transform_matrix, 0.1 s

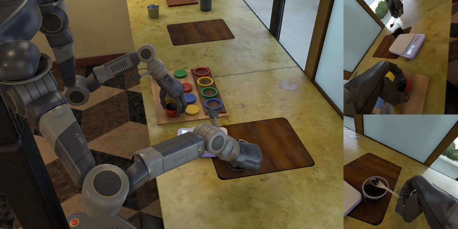R 618 -229 77, 6 25 -97, 100 -5 5, 0, tips 18 35 106, 19 54 108, 5 34 95, -10 42 59, -22 40 53. L 449 138 33, 0 0 -100, -74 68 0, 50, tips 15 -13 124, 24 -77 126, 7 -78 126, -10 -42 56, -22 -42 51. Base. Camera 332 -929 887, 8 77 -63, 99 -14 -5
right matrix: 0.037 0.997 0.062 0.618 0.967 -0.052 0.249 -0.229 0.251 0.051 -0.967 0.077; gripper: 0.000; thumb: 0.018 0.035 0.106; index: 0.019 0.054 0.108; middle: 0.005 0.034 0.095; ring: -0.010 0.042 0.059; little: -0.022 0.040 0.053
left matrix: -0.677 -0.736 -0.002 0.449 -0.736 0.677 0.003 0.138 -0.001 0.003 -1.000 0.033; gripper: 0.050; thumb: 0.015 -0.013 0.124; index: 0.024 -0.077 0.126; middle: 0.007 -0.078 0.126; ring: -0.010 -0.042 0.056; little: -0.022 -0.042 0.051
base: 0.000 0.000 0.000

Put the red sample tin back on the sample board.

right matrix: 0.037 0.997 0.063 0.617 0.967 -0.052 0.249 -0.229 0.251 0.051 -0.967 0.077; thumb: 0.018 0.040 0.104; index: 0.020 0.051 0.106; middle: 0.005 0.035 0.096; little: -0.021 0.040 0.053
left matrix: -0.677 -0.736 -0.002 0.449 -0.736 0.677 0.003 0.138 -0.001 0.003 -1.000 0.034; gripper: 0.062; thumb: 0.015 -0.006 0.124; index: 0.024 -0.086 0.126; middle: 0.007 -0.086 0.126; ring: -0.010 -0.041 0.058; little: -0.021 -0.041 0.052
